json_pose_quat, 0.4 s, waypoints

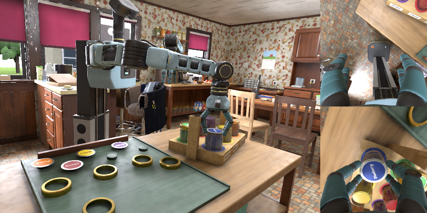R 593 -270 113, 0 0 -100, -100 -1 0, 52, tips 18 -34 131, 19 34 131, -19 35 131, -19 -34 131. L 320 102 259, 0 0 -100, 0 -100 0, 112, tips 19 66 131, 19 -66 131, -19 -66 131, -19 66 131. Base. Camera 587 -1066 340, -25 95 -19, 96 27 5
{"right": {"position": [0.593, -0.270, 0.113], "rotation": [0.000, 0.709, -0.705, 0.002], "gripper": 0.052, "thumb": [0.018, -0.034, 0.131], "index": [0.019, 0.034, 0.131], "middle": [-0.019, 0.035, 0.131], "ring": [-0.019, -0.034, 0.131]}, "left": {"position": [0.320, 0.102, 0.259], "rotation": [0.001, -1.000, 0.000, 0.001], "gripper": 0.112, "thumb": [0.019, 0.066, 0.131], "index": [0.019, -0.066, 0.131], "middle": [-0.019, -0.066, 0.131], "ring": [-0.019, 0.066, 0.131]}, "base": [0.000, 0.000, 0.000]}

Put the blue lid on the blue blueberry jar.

{"right": {"position": [0.593, -0.271, 0.140], "gripper": 0.069, "thumb": [0.018, -0.045, 0.131], "index": [0.019, 0.044, 0.131], "middle": [-0.019, 0.045, 0.131], "ring": [-0.019, -0.044, 0.131]}}
